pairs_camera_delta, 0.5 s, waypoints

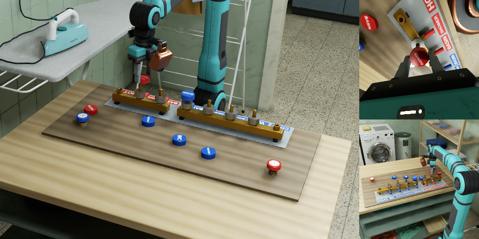R -127 -150 2043, -5 88 48, 67 -32 66, 46. Base. Camera 1004, 6 -87 -48

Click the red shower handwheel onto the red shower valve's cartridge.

position x=-11 y=-4 z=+9 rotation rx=+0.8 ry=-5.4 rz=-2.6 grip=-10 | base forward=+0 left=+0 turn_left=+0.0
